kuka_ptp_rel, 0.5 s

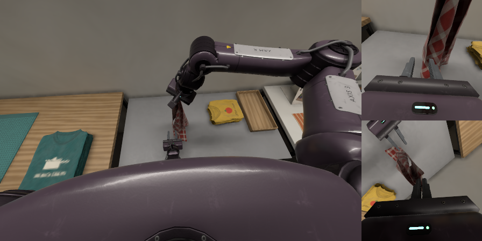R joints 89 33 -91 112 -71 -15 18, 475 -17 1150, 30 26 -92, 46 81 37, 3. L joints -24 -7 -33 80 34 11 -1, 417 19 888, 93 0 -36, 0 -100 0, 35. Torso joints 922. Base. Head -6 62. Camera 119 -7 1614, 47 -5 -88, -10 -100 0

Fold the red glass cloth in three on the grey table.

R: PTP_REL {A1 -0.07, A2 -0.01, A3 -0.06, A4 -0.01, A5 0.07, A6 -0.09, A7 -0.03}
R: GRIP(5.0)
L: PTP_REL {A1 3.81, A2 0.19, A3 0.08, A4 -3.47, A5 0.30, A6 -0.91, A7 2.13}
